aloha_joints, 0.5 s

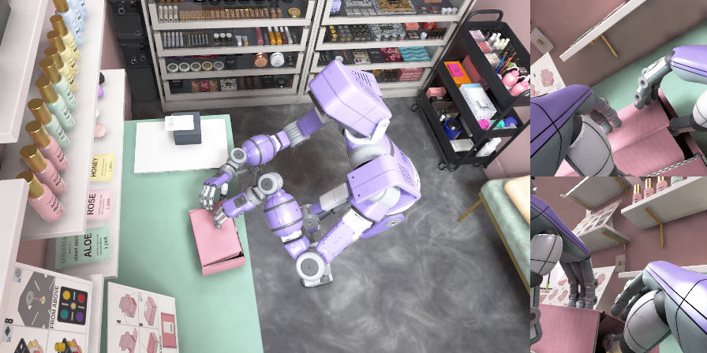R joints 45 15 -27 89 101 -29 -46, 556 51 921, 24 84 -48, 66 23 72, 25, tips 15 26 124, 21 66 125, 4 66 125, -13 67 122. L joints 67 29 -55 122 4 -105 70, 512 100 928, 20 6 -98, -94 -28 -21, 66, tips 14 -6 124, 21 -88 125, 4 -88 125, -12 -88 122. Torso joints 430. Base. Camera 580 716 2180, -15 -52 -84, -98 15 8
[1.174, 0.503, -0.956, 2.136, 0.070, -1.832, 1.218, 0.69, 0.014, -0.006, 0.124, 0.021, -0.088, 0.125, 0.004, -0.088, 0.125, -0.012, -0.088, 0.122, 0.787, 0.266, -0.475, 1.553, 1.760, -0.500, -0.800, 0.26, 0.015, 0.026, 0.124, 0.021, 0.066, 0.125, 0.004, 0.066, 0.125, -0.013, 0.067, 0.122, 0.430, 0.000, 0.000, 0.000]

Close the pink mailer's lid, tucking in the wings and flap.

[1.173, 0.503, -0.956, 2.134, 0.071, -1.831, 1.219, 0.69, 0.014, -0.006, 0.124, 0.021, -0.087, 0.125, 0.003, -0.087, 0.126, -0.013, -0.088, 0.121, 0.769, 0.357, -0.423, 1.605, 1.790, -0.543, -0.729, 0.24, 0.015, 0.029, 0.124, 0.021, 0.066, 0.125, 0.004, 0.067, 0.125, -0.013, 0.067, 0.122, 0.430, 0.000, 0.000, 0.000]
